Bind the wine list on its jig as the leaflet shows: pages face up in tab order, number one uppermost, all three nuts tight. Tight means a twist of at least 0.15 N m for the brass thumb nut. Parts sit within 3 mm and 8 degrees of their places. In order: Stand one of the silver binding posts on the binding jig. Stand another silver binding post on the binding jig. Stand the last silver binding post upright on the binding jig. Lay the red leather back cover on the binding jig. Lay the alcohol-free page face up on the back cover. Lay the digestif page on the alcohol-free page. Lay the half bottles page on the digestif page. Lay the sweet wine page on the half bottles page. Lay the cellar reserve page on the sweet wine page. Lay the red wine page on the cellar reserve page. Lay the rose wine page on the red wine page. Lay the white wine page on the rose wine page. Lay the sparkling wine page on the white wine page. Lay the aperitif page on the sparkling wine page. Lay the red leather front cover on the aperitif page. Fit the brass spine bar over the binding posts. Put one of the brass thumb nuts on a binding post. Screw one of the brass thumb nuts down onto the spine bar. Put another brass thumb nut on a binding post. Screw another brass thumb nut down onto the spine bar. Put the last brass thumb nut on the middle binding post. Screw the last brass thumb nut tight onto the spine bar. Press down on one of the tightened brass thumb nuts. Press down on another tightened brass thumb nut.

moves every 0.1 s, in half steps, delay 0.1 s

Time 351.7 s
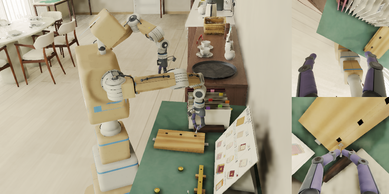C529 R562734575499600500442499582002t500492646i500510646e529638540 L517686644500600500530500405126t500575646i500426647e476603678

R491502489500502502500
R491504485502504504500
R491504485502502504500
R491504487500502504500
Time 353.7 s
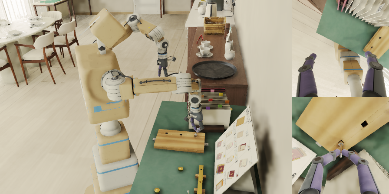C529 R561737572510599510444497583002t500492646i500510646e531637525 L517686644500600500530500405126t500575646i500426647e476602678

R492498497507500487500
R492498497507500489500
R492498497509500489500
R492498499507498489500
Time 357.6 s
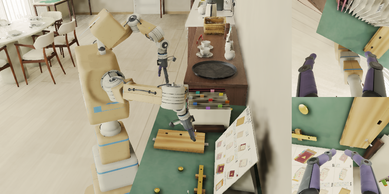C529 R550720532534594509503490599021t500481646i500518647e517629480 L517686644500600500530500405126t500575646i500426647e476603678

R512496389504542498500
R514496389504546498500
R514498389504548498500
R514498391504548496500
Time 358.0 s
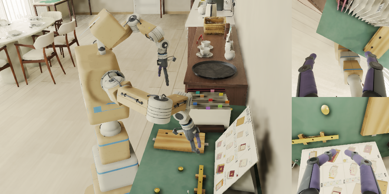C529 R553720508536593501535486593021t500481646i500518646e502634465 L517686644500600500530500405126t500575646i500426647e476603678

R514496391506550494500
R514496393506548494500
R516498389505546492500
R516498391503540492500
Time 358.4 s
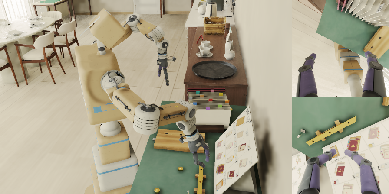C529 R556720484537592492565480574021t500481646i500518647e491638457 L517686644500600500530500405126t500575646i500426647e476603678

R518500390503540492500
R524502394505542490500
R534506395507548487500
R543510401507554485500
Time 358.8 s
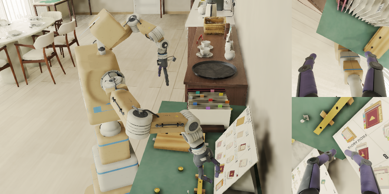C529 R561721460539591484583473550021t500481646i500518646e485640455 L517686644500600500530500405126t500575646i500426647e476603678

R554518414507554483500
R565526427507548483500
R562532443505538486500
R542538467503526490500
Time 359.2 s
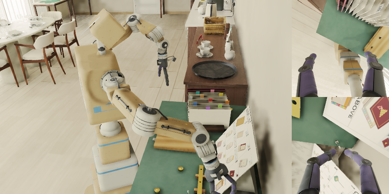C529 R572726440540588475592462514021t500481646i500518646e494640459 L517686644500600500530500405126t500575646i500426647e476603678

R521530486501516492500
R506514498
hold
hold
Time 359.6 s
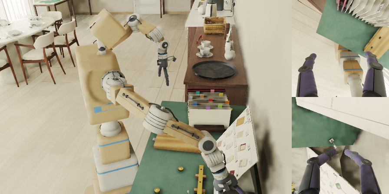C529 R578732435541587471591458500021t500481646i500518646e502643464 L517686644500600500530500405126t500575646i500426647e476603678

hold
R498496504
hold
R498494504
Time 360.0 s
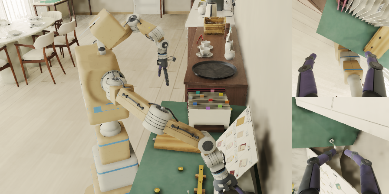C529 R578732435541587471591458501021t500481646i500518646e502643464 L517686644500600500530500405126t500575646i500426647e476603678

hold
hold
hold
R494502500487476509500
R492508499475450518500
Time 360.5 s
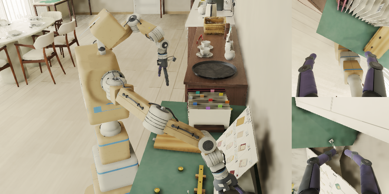C529 R578732435541587471591457501021t500481646i500518646e502643464 L517686644500600500530500405126t500575646i500426647e476603678

R492512499470436522500
R492512499470432522500
R494516498470432522500e507514510
R494520498469438520500e509522509
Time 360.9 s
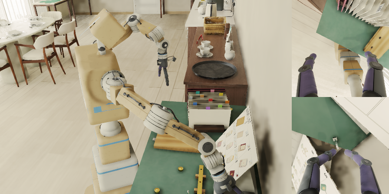C529 R577735434540587471585476546021t500481646i500518646e503643465 L517686644500600500530500405126t500575646i500426647e476603678

R494526498473446518500
R494526500479456514500
R496516502488474507500
R496502502496490502500
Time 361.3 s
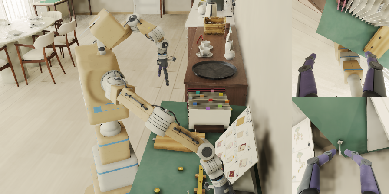C529 R577741434540587471561498579021t500481646i500518646e504647467 L517686644500600500530500405126t500575646i500426647e476603678

hold
hold
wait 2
R496496500
hold
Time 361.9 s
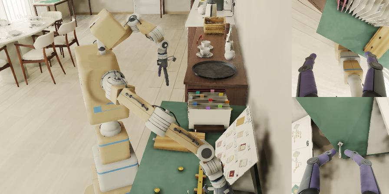C529 R577742434541587471558500582021t500481646i500518646e505648467 L517686644500600500530500405126t500575646i500426647e476603678

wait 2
R498494500t500506500i500495500
hold
Rt500506500i500495500
Rt500506500i500495500
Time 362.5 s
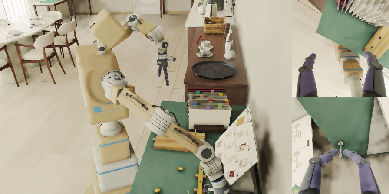C529 R577742434541587471558500582012t500486646i500515647e505648467 L517686644500600500530500405126t500575646i500426647e476603678

Rt500505500i500495500
Rt500505500i500495500
Ri500495500
Rt500503498i500495498
Rt500506496i500491495
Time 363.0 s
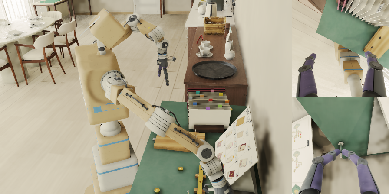C529 R577742434541587471558500582003t500491647i500511647e505648467 L517686644500600500530500405126t500575646i500426647e476603678

Rt500507496i500490495
Rt500508497
R496490502
R490470507
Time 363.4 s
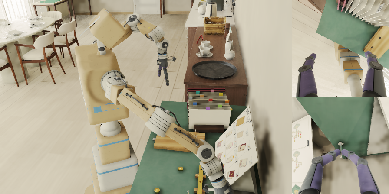C529 R577742433541587471558500582001t500492646i500510646e505648467 L517686644500600500530500405126t500575646i500426647e476603678

R483446511i500490496
R471426520
R460420529500498502500
R447430544496488506500
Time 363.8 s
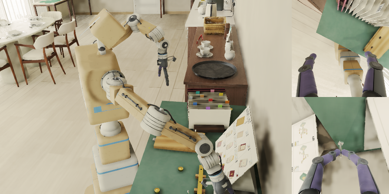C529 R574733436541587471558500582001t500492646i500510646e498642462 L517686644500600500530500405126t500575646i500426647e476603678

R438450557495476510500
R433474567493464517500
R435492571493458519500
R439500577491452521500
